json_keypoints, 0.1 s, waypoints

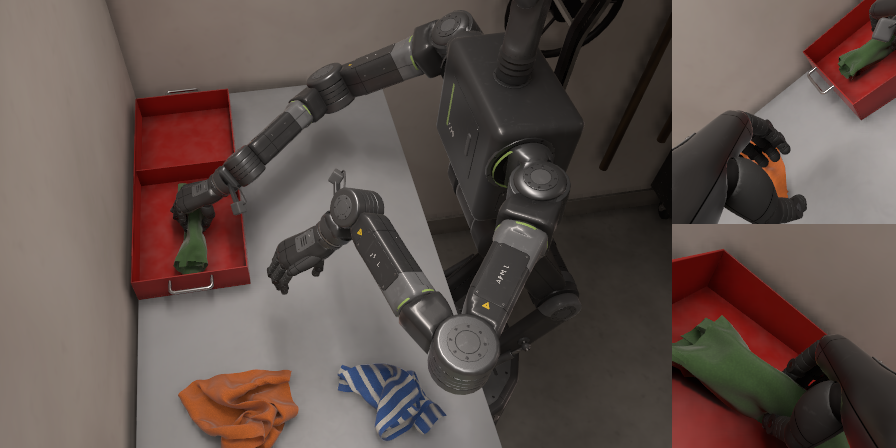R 649 -113 30, 23 0 -97, 97 -1 23, 15, tips 16 21 124, 23 52 125, 4 51 125, -13 53 122, -28 88 110. L 426 172 192, 0 0 -100, -100 3 0, 47, tips 15 -16 124, 21 -78 125, 4 -78 125, -13 -78 122, -28 -80 110. Base. Camera 488 869 1234, -12 -61 -79, -98 18 0
{"right": {"points": [621.2, -113.4, 146.4, 631.7, -113.2, 25.6, 665.5, -113.4, 33.5], "thumb": [16.4, 21.4, 123.9], "index": [23.0, 51.5, 125.5], "middle": [3.7, 50.8, 124.5], "ring": [-13.2, 53.1, 121.9], "little": [-28.3, 87.6, 109.7]}, "left": {"points": [425.9, 172.1, 312.1, 392.9, 172.5, 192.0, 459.6, 170.7, 192.2], "thumb": [14.8, -16.2, 124.4], "index": [20.9, -78.0, 125.0], "middle": [3.8, -77.8, 125.1], "ring": [-12.6, -77.8, 121.8], "little": [-27.9, -79.9, 109.5]}, "base": [0.0, 0.0, 0.000]}

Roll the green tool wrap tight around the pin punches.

{"right": {"points": [633.8, -112.6, 147.2, 609.1, -112.9, 22.9, 689.5, -113.2, 33.4], "thumb": [14.2, 7.9, 123.8], "index": [20.3, 88.3, 123.6], "middle": [4.7, 82.8, 125.5], "ring": [-14.2, 84.9, 121.1], "little": [-27.3, 85.6, 109.7]}, "left": {"points": [425.7, 172.5, 312.1, 392.8, 173.1, 192.0, 459.3, 171.1, 192.2], "thumb": [14.9, -16.5, 124.4], "middle": [3.8, -77.3, 125.1], "ring": [-12.6, -77.1, 121.7], "little": [-27.5, -79.4, 109.5]}, "base": [-0.4, 0.3, 0.000]}
